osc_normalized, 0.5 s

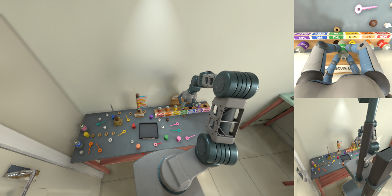R 479 -276 128, 14 5 -99, 76 64 13, 28, tips 0 -23 157, 23 0 157, 0 24 157, -23 0 157. Base. Camera 17 144 788, 66 -16 -73, -23 -97 0

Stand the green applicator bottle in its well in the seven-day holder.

[0.086, -0.137, -0.093, 0.000, 0.000, 0.000, 0.84, 0.000, -0.019, 0.012, 0.025, 0.000, 0.013, 0.000, 0.030, 0.018, -0.024, 0.000, 0.018, 0.000, 0.000, 0.000]
